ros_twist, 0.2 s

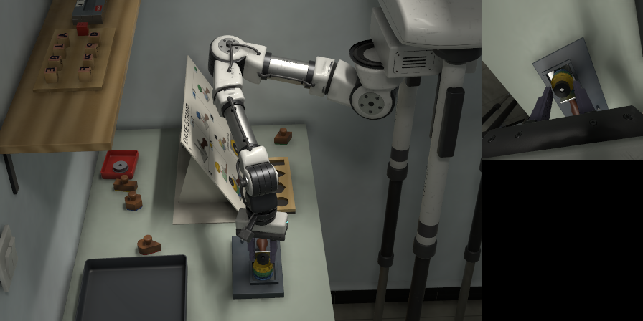R 535 255 81, -1 1 -100, 96 -27 -1, 37. Base. Camera 638 1568 1351, -4 -80 -60, -100 7 -3

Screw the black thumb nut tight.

twist: {linear: {x: 0.000, y: 0.000, z: 0.000}, angular: {x: -0.01, y: 0.01, z: 0.13}}
gripper: {position: 0.037}
cmd_vel: {linear: {x: 0.000, y: 0.000}, angular: {z: 0.00}}
